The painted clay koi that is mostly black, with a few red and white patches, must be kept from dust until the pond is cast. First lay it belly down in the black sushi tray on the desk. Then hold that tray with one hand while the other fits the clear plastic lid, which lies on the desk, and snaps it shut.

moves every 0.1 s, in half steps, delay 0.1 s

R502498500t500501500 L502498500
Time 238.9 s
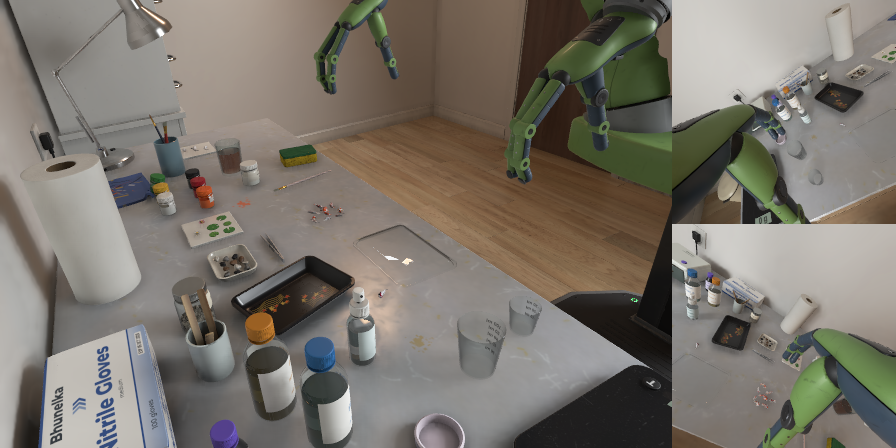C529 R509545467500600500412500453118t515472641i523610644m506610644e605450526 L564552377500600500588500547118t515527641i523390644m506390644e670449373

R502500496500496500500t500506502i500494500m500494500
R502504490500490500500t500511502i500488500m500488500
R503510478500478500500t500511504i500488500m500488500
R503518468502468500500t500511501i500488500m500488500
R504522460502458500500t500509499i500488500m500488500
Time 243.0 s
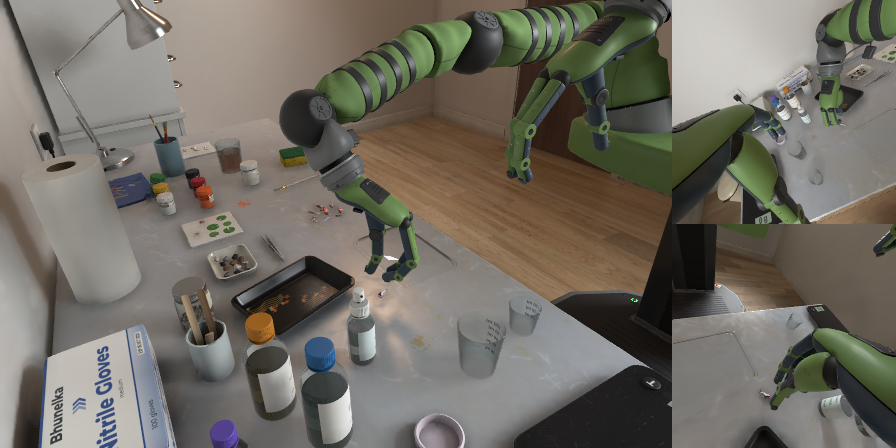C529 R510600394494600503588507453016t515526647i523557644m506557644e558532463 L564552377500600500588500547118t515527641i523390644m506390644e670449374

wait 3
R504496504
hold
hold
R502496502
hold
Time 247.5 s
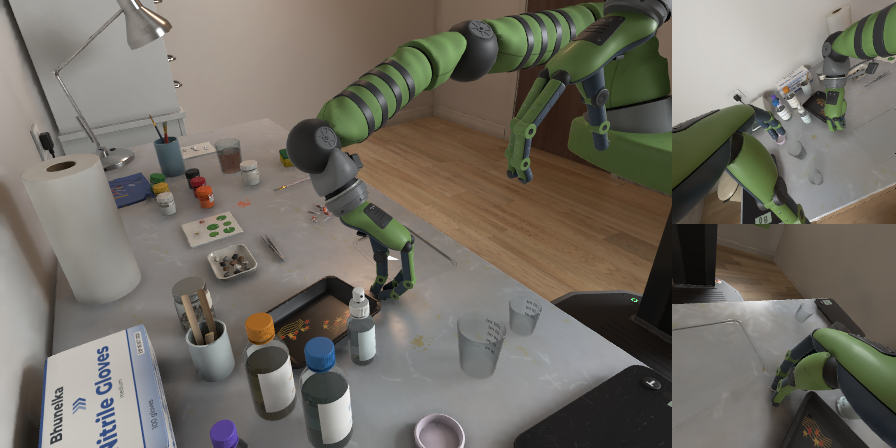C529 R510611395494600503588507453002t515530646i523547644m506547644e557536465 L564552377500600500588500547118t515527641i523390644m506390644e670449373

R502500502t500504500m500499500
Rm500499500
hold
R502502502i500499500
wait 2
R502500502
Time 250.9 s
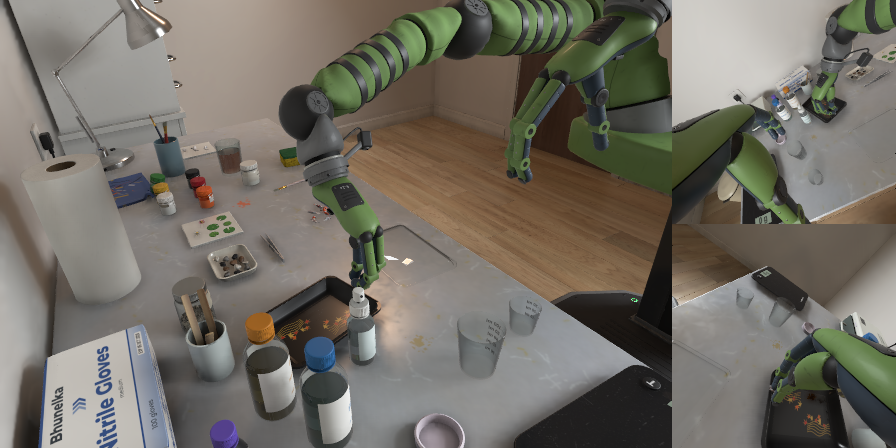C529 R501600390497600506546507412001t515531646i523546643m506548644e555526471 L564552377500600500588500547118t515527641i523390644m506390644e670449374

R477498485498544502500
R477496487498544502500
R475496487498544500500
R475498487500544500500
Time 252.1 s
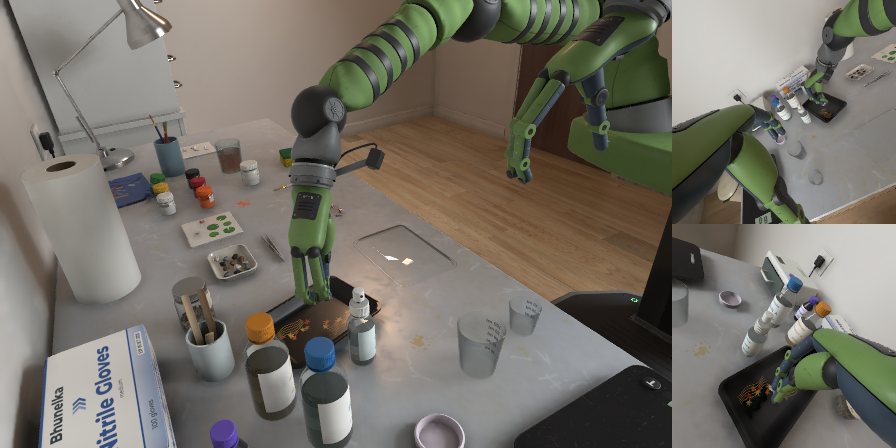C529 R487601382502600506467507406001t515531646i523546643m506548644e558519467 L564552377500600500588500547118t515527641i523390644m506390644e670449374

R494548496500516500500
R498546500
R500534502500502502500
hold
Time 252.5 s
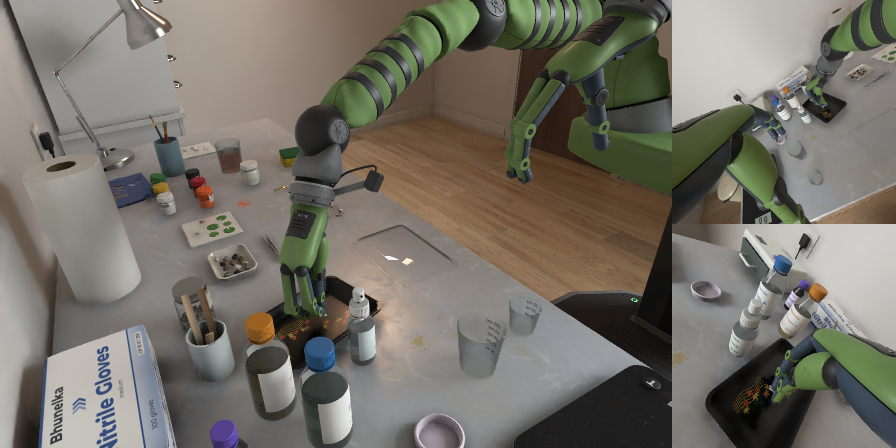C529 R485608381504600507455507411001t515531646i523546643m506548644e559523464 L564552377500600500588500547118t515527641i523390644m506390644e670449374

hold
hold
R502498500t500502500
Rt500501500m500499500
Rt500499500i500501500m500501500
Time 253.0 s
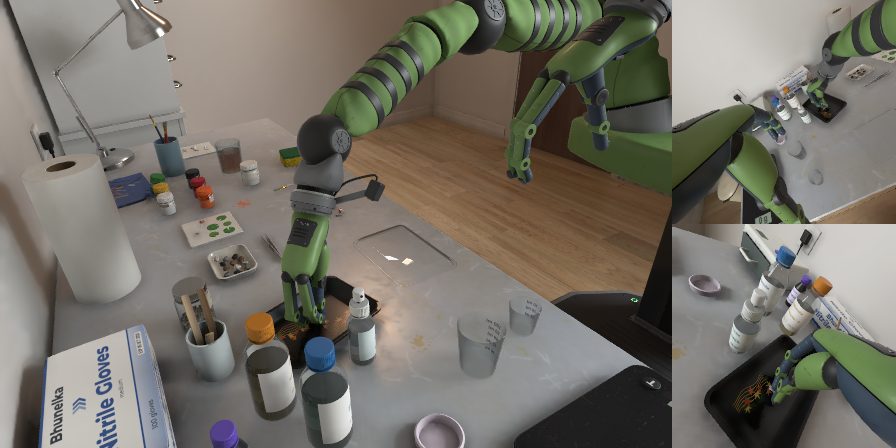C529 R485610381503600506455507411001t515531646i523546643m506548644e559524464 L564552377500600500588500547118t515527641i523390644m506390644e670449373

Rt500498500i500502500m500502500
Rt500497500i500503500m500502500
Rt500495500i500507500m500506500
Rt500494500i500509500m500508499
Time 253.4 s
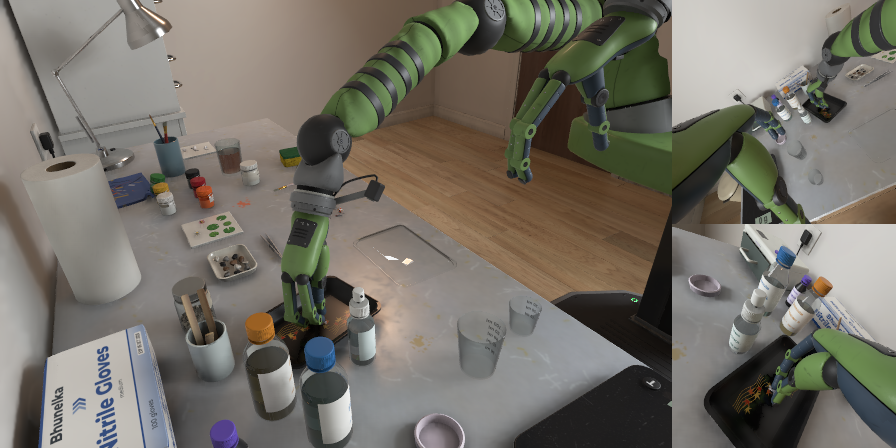C529 R485610381503600506455507411004t515529646i523548643m506550644e559524464 L564552377500600500588500547118t515527641i523390644m506390644e670449373

Rt500497500
Rm500503500
hold
hold
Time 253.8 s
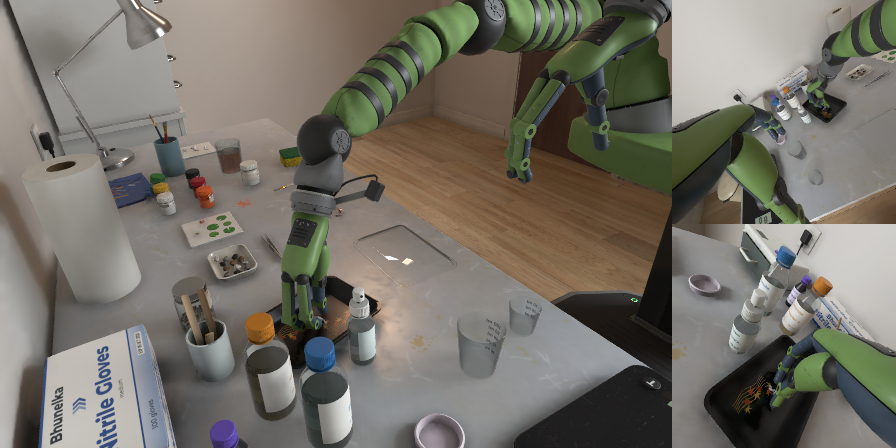C529 R485610381503600506455507411017t514525646i523557643m506558644e559524464 L564552377500600500588500547118t515527641i523390644m506390644e670449374

hold
R502494502
R502480502
R502460502
R504430504496506500500
R508414508492514500500
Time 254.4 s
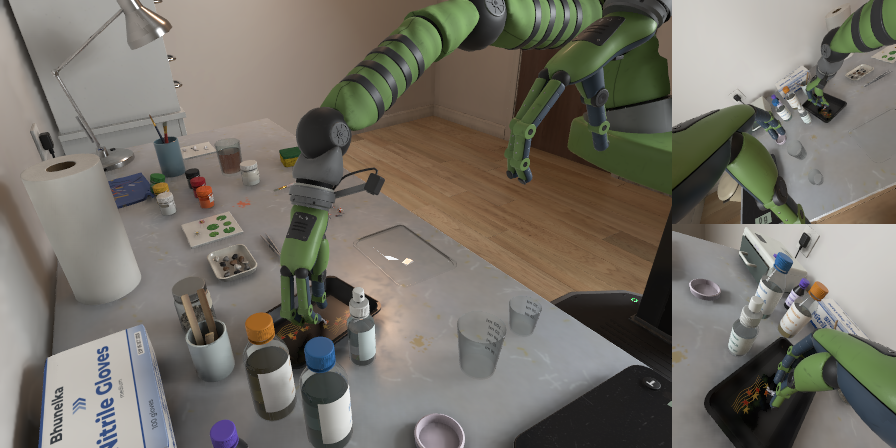C529 R485607381503600506455507411017t514525646i523557643m506558644e559522464 L564552377500600500588500547118t515527641i523390644m506390644e670449374

R514430511484530499500
R521464517476542499500
R523494521472550499500
R523502523470552499500
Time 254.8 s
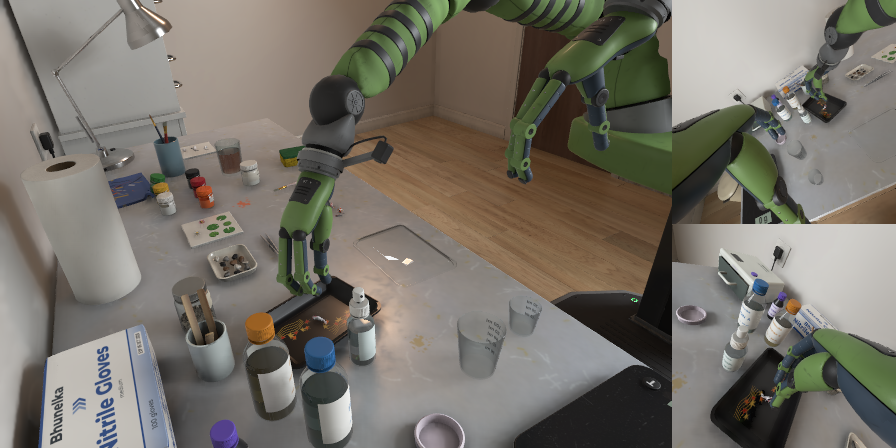C529 R487596382503600495439498421017t514525646i523557643m506558644e560507469 L564552377500600500588500547118t515527641i523390644m506390644e670449373

R525502521470552499500
R525502521470552499500
R525502521470552499500
R525502523470552499500
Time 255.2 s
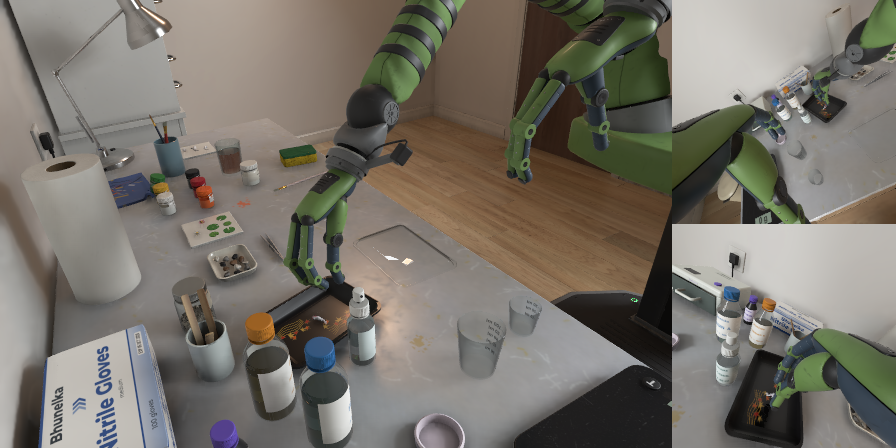C529 R491596385499597476417486446017t514525646i523557643m506558644e567493469 L564552377500600500588500547118t515527641i523390644m506390644e670449373

R525504521470554499500
R525504521470554499500
R527504519470554499500
R527504519472552499500
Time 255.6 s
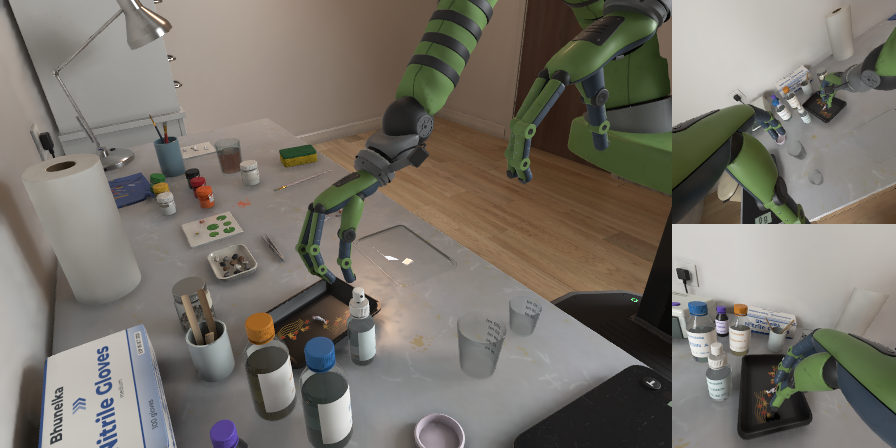C529 R495597388489591460405479479017t514525646i523557643m506558644e577486460 L564552377500600500588500547118t515527641i523390644m506390644e670449373

R527506519472552499500e559498434
R527506517472552499500
R529508517472552499500
R529506517472554499500
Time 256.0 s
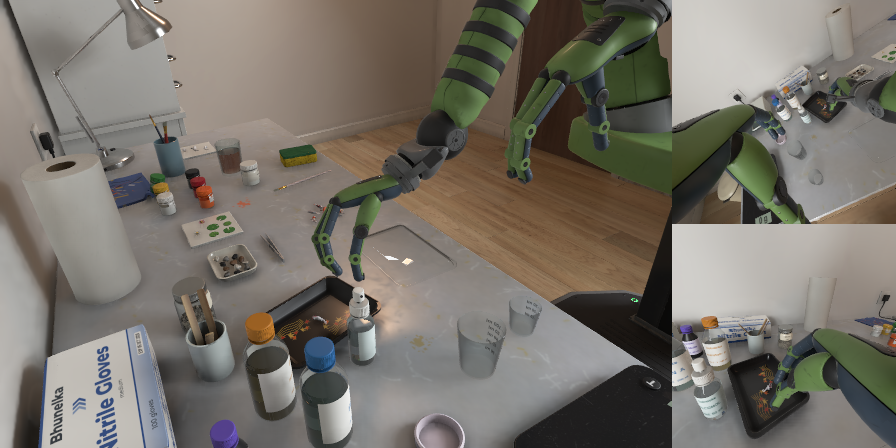C529 R498597391475583449403479514017t514525646i523557643m506558644e587484450 L564552377500600500588500547118t515527641i523390644m506390644e670449373

R531508517472554499500
R529508515472554499500
R531508513472552499500
R528508511470552499500
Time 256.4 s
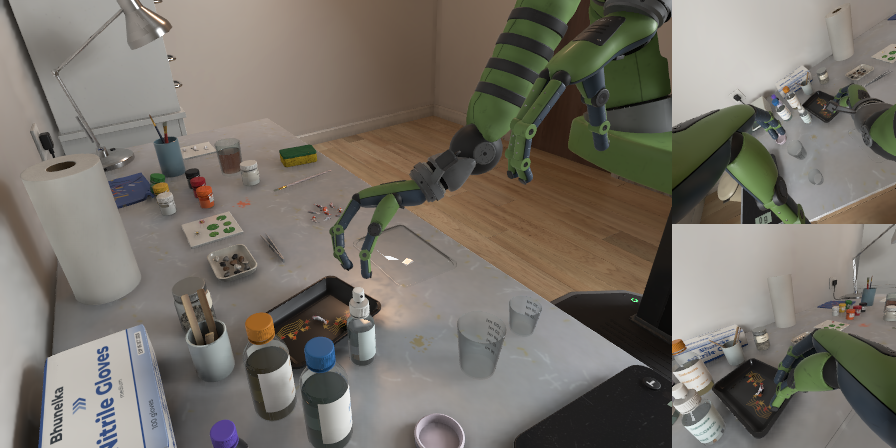C529 R501598393460574446411484543017t514525646i523557643m506558644e596486441 L564552377500600500588500547118t515527641i523390644m506390644e670449373

R528508511472550499500
R526508509472548499500
R522506507478540499500
R516504505484528499500
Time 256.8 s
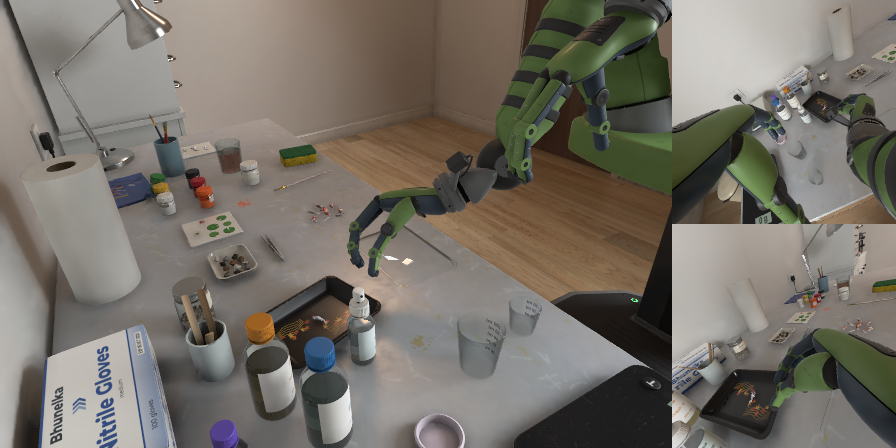C529 R505599396442564449432496573017t514525646i523557643m506558644e601488435 L564552377500600500588500547118t515527641i523390644m506390644e670449373

R508500504492516498500
hold
hold
hold
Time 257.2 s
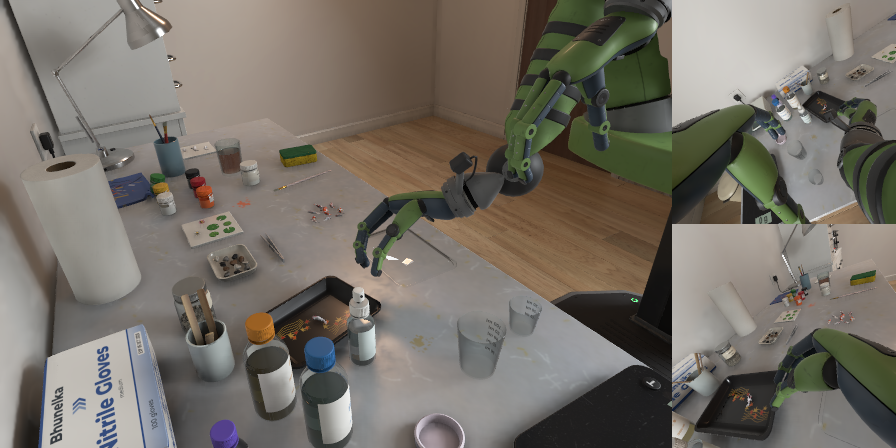C529 R507599396438562452439500579017t514525646i523557643m506558644e602489434 L564552377500600500588500547118t515527641i523390644m506390644e670449373

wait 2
Rt500497500i500505501
Rt500481499i502525502m500513501
Rt500459494i501545498m500536500
Rt501441484i500560487m500555492
Rt501448481i498549483m500556484
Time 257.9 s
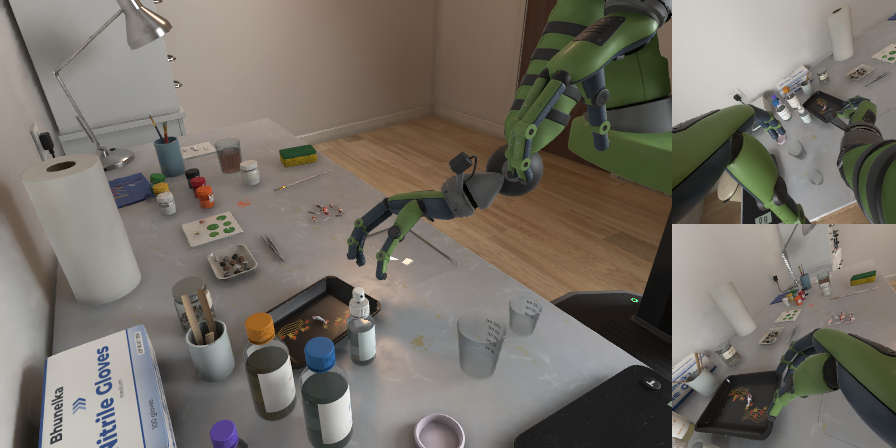C529 R507599396438562452439500579059t515505646i525584645m506575645e602489434 L564552377500600500588500547118t515527641i523390644m506390644e670449373

Rt501467484
Rt500484490i499511493m500517491
Ri500504497m500508495
hold
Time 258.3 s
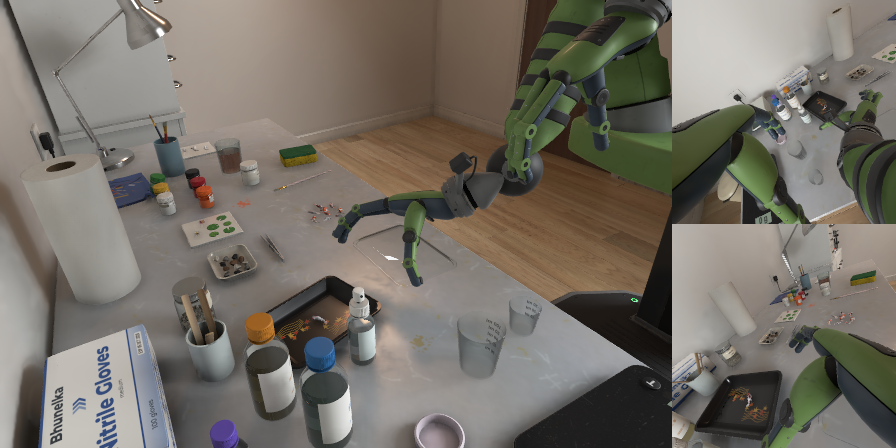C529 R507599396438562452439500579118t516452626i523633628m506630629e602489434 L564552377500600500588500547118t515527641i523390644m506390644e670449373

R496504496t500504505i500494506m500494506
R484516489t500509510i500488510m500488510
R469532477500500502500t500510509i500487509m500488509
R455546468t500505504i500493504m500494504
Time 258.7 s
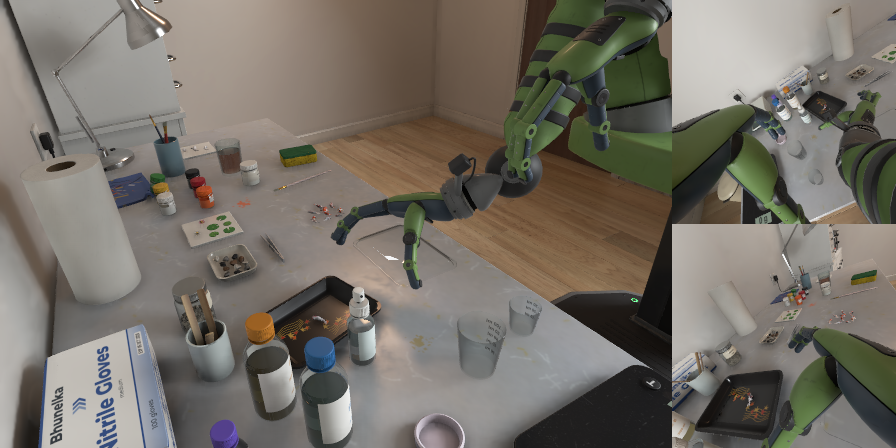C529 R506600395438562452439500579118t516455630i523628633m506627633e601490434 L564552377500600500588500547118t515527641i523390644m506390644e670449373

R451548464t500502501i500499500m500499500
R457540468t499506503i500496501m500498500
R473526479t499500500i500499501m500499501
R488510490t500502501i500498501m500499501
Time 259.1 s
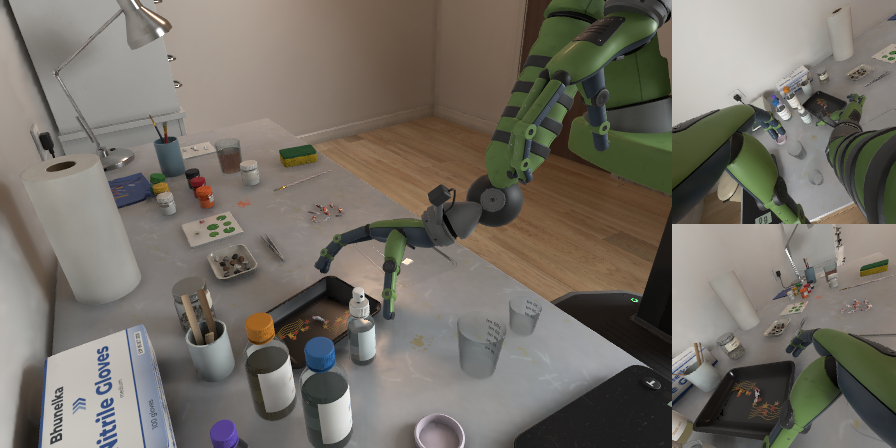C529 R498607390437561452439500579118t516461635i523621637m506622637e596501431 L564552377500600500588500547118t515527641i523390644m506390644e670449373

R498502498t500513506i500490502m500494501
Rt500501500i500499500m500499500
Rt500496498i500504500m500502500
hold
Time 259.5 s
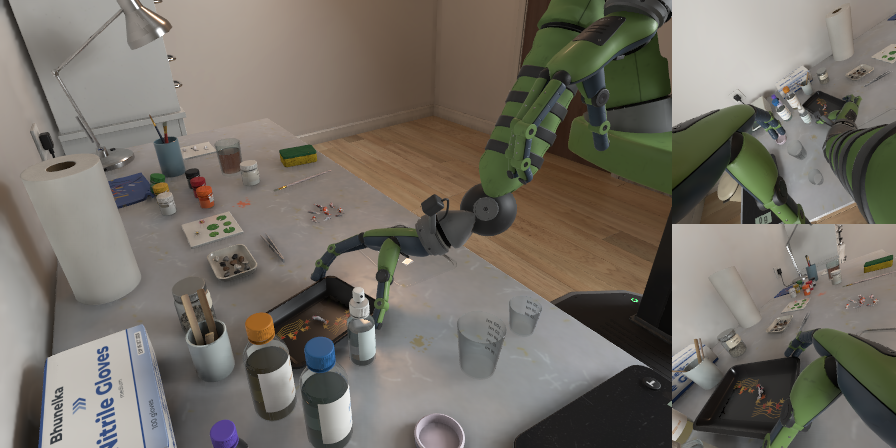C529 R496610388437561452439500579118t515470639i523613639m506617638e594504431 L564552377500600500588500547118t515527641i523390644m506390644e670449374

Rt500504502i500499502m500496503
Rt500511505i500491505m500489506
Ri500488505m500488505
Rt500506503i500488503m500488502
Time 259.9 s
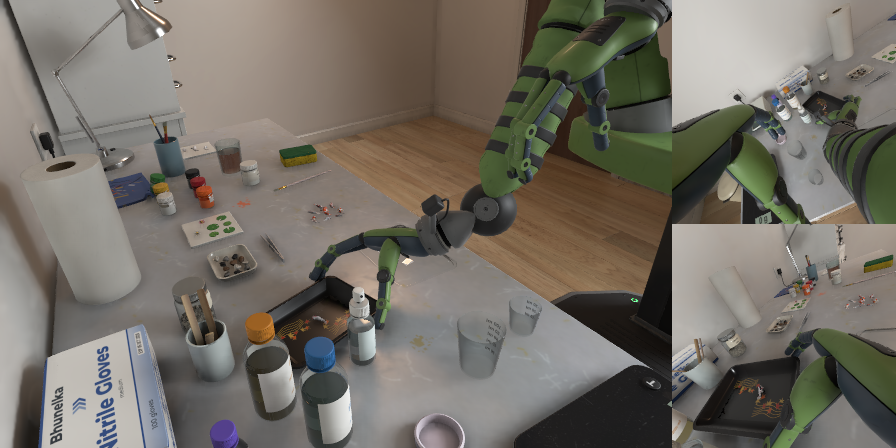C529 R496610388437561452439500579118t515469639i523616641m506615641e594504430 L564552377500600500588500547118t515527641i523390644m506390644e670449373

Rt500506503i500491501m500496501
Rt500505501m500496500
Rt500504501i500493501m500496500
Rt500517504i499483502m500491500
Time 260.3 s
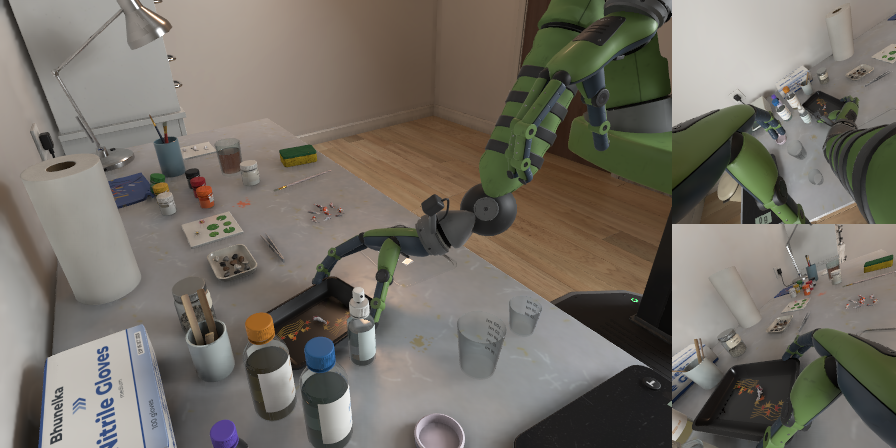C529 R496610388437561452439500579114t515476642i523605643m506605644e594504431 L564552377500600500588500547118t515527641i523390644m506390644e670449373

Rt500527506i499477501m500489500
Rt501520505i499484501m500494500
R500498502t501516505i499484500m500492500
R498498504t501508503i500489500m500495500
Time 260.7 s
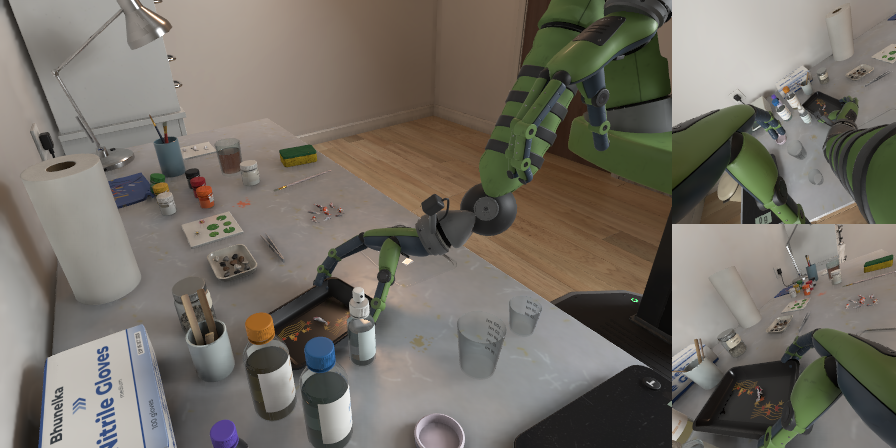C529 R496610388437561452439500579103t515481644i523600644m506598644e594504431 L564552377500600500588500547118t515527641i523390644m506390644e670449373

R496498506t500504502i500492500m500497500
Rt500502501i500495500m499500500
R498500504t500501500i500497500m500501500
R498500504t499500500i500498500
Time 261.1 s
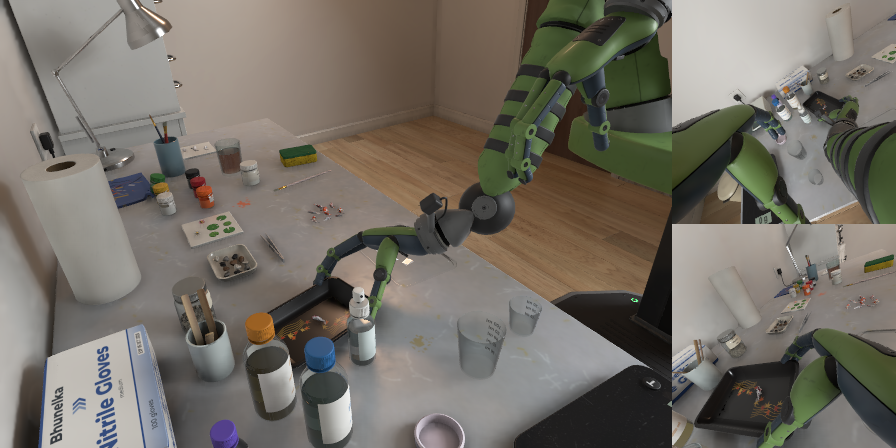C529 R495609388437561452439500579102t515479644i523597644m506595644e594504431 L564552377500600500588500547118t515527641i523390644m506390644e670449373

Rt500499500i500499500
Rm500501500
R498498510500498500500i499500500
R495498520500492500500t499500500
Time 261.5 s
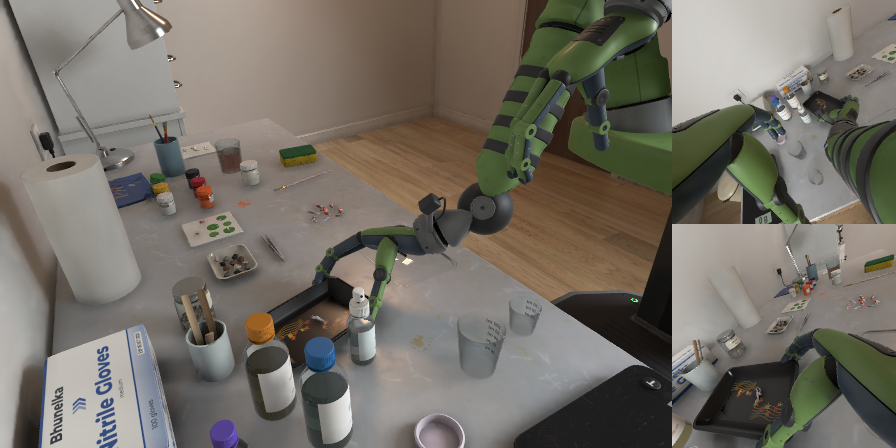C529 R495610389437561452439500579105t516477643i523597644m506596644e594504431 L564552377500600500588500547118t515527641i523390644m506390644e670449373

R487496539500482500500
R482498555500472500500i501500500
R478498565500464500500
R480500565500460500500e442472562
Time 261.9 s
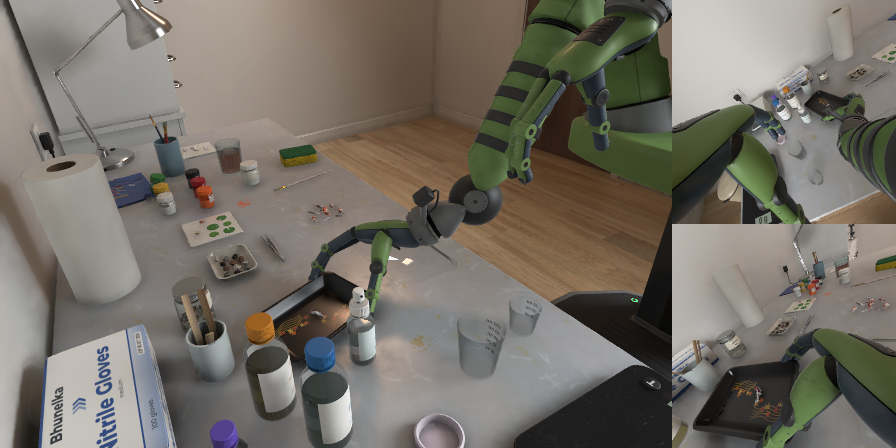C529 R493609393442561447432500574107t515476642i523598644m506597644e592501433 L564552377500600500588500547118t515527641i523390644m506390644e670449373

R482498557500458500500i500499500e431474577
R484498547500458500500
R481498537500458500500
R481498529498458500500
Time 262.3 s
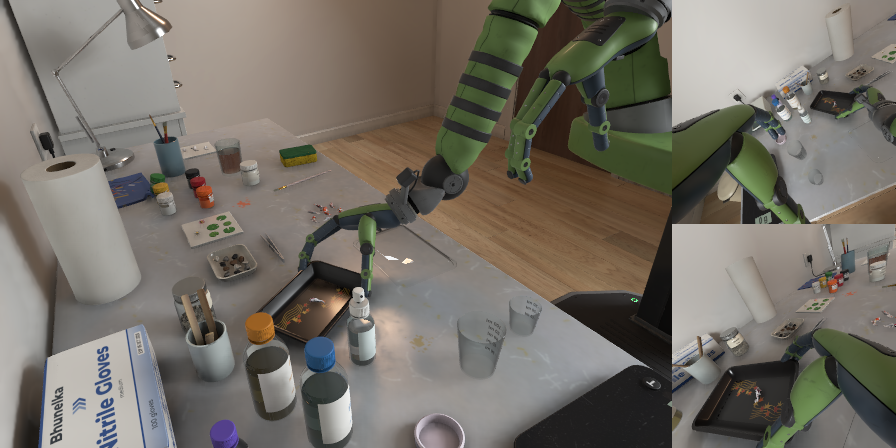C529 R491610402454562436418500558107t515476642i524599644m506597644e582496446 L564552377500600500588500547118t515527641i523390644m506390644e670449373

R481498523498456500500t500501500
R481496517498456500500m500501500
R478496513500456500500
R478496507500458500500
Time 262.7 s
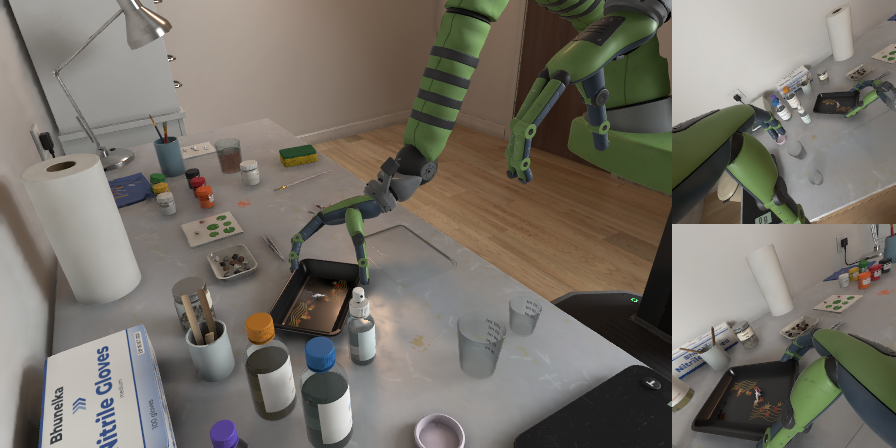C529 R488610407475562425405500532107t515476642i523599644m506597644e569496462 L564552377500600500588500547118t515527641i523390644m506390644e670449373

R478496503500458500500
R478496499498458502500e453532582
R476496497498458502500e455542580
R476496493498456502500e459548576
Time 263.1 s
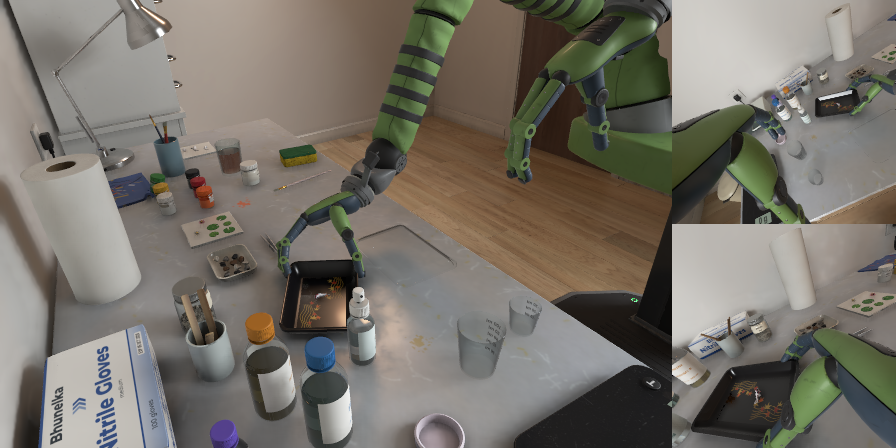C529 R486610408492562422401501511107t515476642i523599644m506598644e560499477 L564552377500600500588500547118t515527641i523390644m506390644e670449373

R476496491500458500500
R476494489500460500500
R480494491500466500500
R486496493498472502500
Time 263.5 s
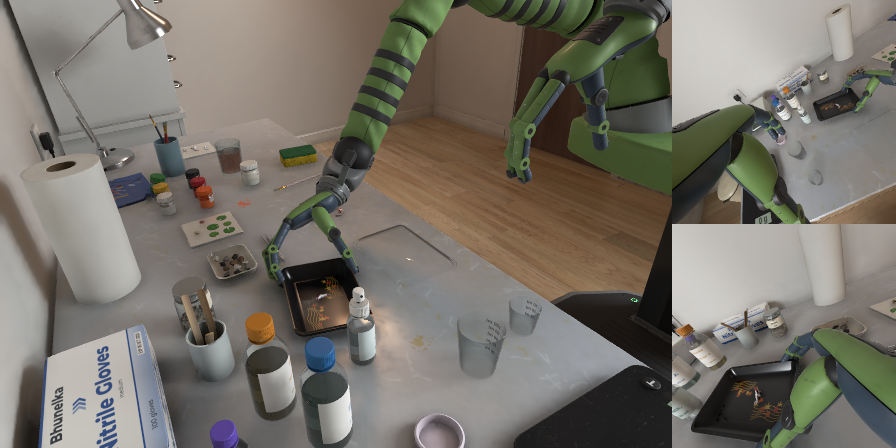C529 R482610406514562423402501482107t515476642i523599644m506598644e554507489 L564552377500600500588500547118t515527641i523390644m506390644e670449373

R494498494498482502500
hold
R500498498500498500500
hold
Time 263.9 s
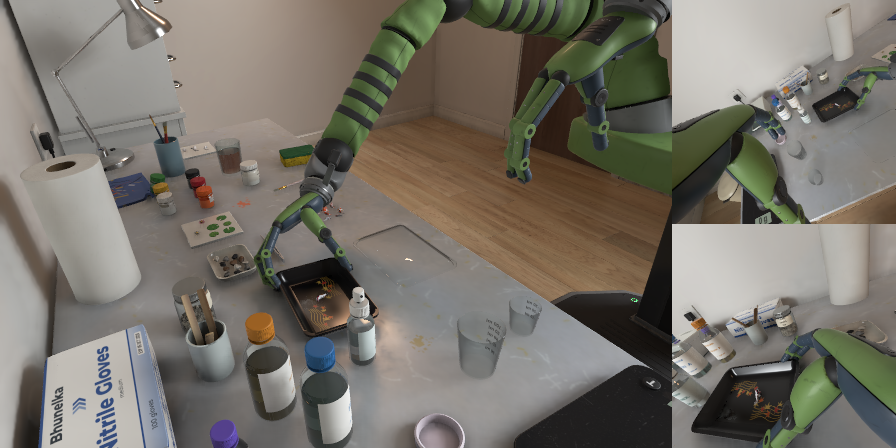C529 R481610405524561425405500470107t515476642i523599644m506598644e552513490 L564552377500600500588500547118t515527641i523390644m506390644e670449373

hold
hold
hold
hold
